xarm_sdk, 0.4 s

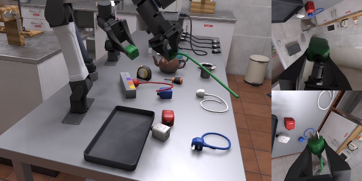R 396 -268 236, 62 -7 -78, 68 54 50, 33. L 233 -141 210, 69 -69 -23, 71 56 43, 41. Camera 370 -1062 488, -10 89 -45, 99 13 3
right.set_servo_cartesian([396.3, -268.0, 236.2, 147.6, 22.5, 114.6])
right.set_gripper_position(374)
left.set_servo_cartesian([232.9, -141.0, 209.6, 118.6, 60.7, 70.3])
left.set_gripper_position(469)

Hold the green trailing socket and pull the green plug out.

right.set_servo_cartesian([396.3, -267.9, 236.1, 147.6, 22.5, 114.6])
right.set_gripper_position(261)
left.set_servo_cartesian([262.4, -170.7, 154.8, 149.6, 61.3, 114.7])
left.set_gripper_position(355)
